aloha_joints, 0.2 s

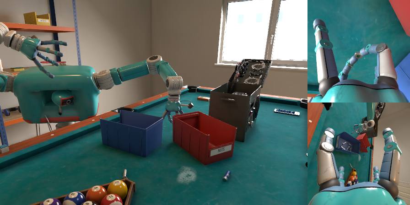R joints 103 24 -33 71 -66 74 -137, 448 116 375, -19 87 -45, 88 36 31, 126, tips 0 -73 123, 72 0 123, 0 72 123, -72 0 123. L joints 88 111 -95 93 -72 75 12, 370 620 37, 0 0 -100, 97 26 0, 12, tips 0 13 111, 87 0 116, 0 -13 111, -79 0 120. Torso joints 256. Camera 1338 349 433, -95 17 -27, 17 99 0
[1.536, 1.939, -1.663, 1.623, -1.264, 1.318, 0.210, 0.10, 0.000, 0.013, 0.111, 0.087, 0.000, 0.116, 0.000, -0.013, 0.111, -0.079, 0.000, 0.120, 1.804, 0.412, -0.576, 1.236, -1.154, 1.298, -2.392, 1.00, 0.000, -0.073, 0.123, 0.072, 0.000, 0.123, 0.000, 0.072, 0.123, -0.072, 0.000, 0.123, 0.256]

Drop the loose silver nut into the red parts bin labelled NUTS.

[1.554, 1.951, -1.633, 1.620, -1.268, 1.359, 0.133, 0.00, 0.000, 0.010, 0.109, 0.088, 0.000, 0.115, 0.000, -0.007, 0.108, -0.079, 0.000, 0.120, 1.804, 0.411, -0.576, 1.235, -1.154, 1.298, -2.393, 1.00, 0.000, -0.073, 0.123, 0.072, 0.000, 0.123, 0.000, 0.072, 0.123, -0.072, 0.000, 0.123, 0.256]
